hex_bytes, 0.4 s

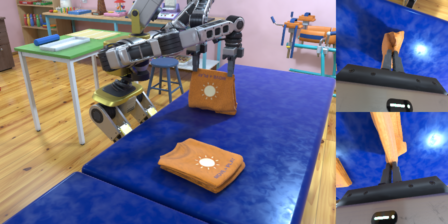R 264 422 1266, 0 100 0, 48 0 88, 6. L 121 422 1345, 0 100 0, 49 0 87, 6. Base. Camera 615, -1 43 90, 100 1 0

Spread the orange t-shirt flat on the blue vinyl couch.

7FF7DA6E880B80182BF118057F86E48007FE830F33800800800
